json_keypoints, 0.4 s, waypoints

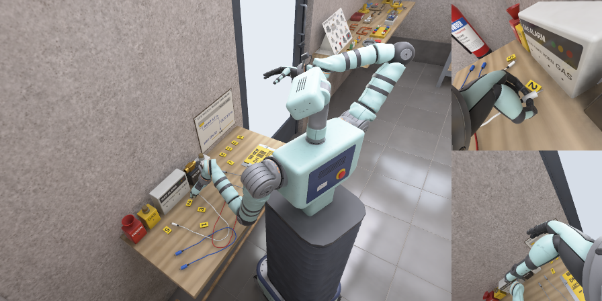R 309 -54 591, 23 95 -23, 95 -27 -16, 81, tips 13 -10 103, 18 89 104, 3 90 105. L 418 357 46, 38 0 -92, 35 -92 15, 3, tips 15 -27 90, 16 -47 91, 5 -38 54. Base. Camera -518 622 1186, 66 -33 -67, -54 -83 -11
{"right": {"points": [281.1, -167.2, 618.3, 260.8, -40.1, 599.3, 356.3, -67.1, 582.9], "thumb": [12.6, -10.3, 103.3], "index": [17.8, 89.0, 104.3], "middle": [3.4, 89.6, 105.3]}, "left": {"points": [371.8, 356.8, 156.7, 422.0, 346.1, 47.7, 413.9, 367.1, 44.3], "thumb": [14.9, -27.1, 89.9], "index": [15.5, -47.5, 91.3], "middle": [5.1, -37.5, 53.7]}, "base": [0.0, 0.0, 0.000]}

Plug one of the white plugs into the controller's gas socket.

{"right": {"points": [281.2, -166.7, 618.5, 260.8, -39.7, 599.3, 356.3, -66.7, 582.8]}, "left": {"points": [373.3, 358.3, 145.8, 422.9, 348.5, 36.5, 415.9, 367.0, 33.5], "thumb": [15.9, -31.1, 89.0], "index": [16.1, -44.3, 89.6], "middle": [5.1, -37.5, 54.8]}, "base": [0.1, 0.0, 0.000]}
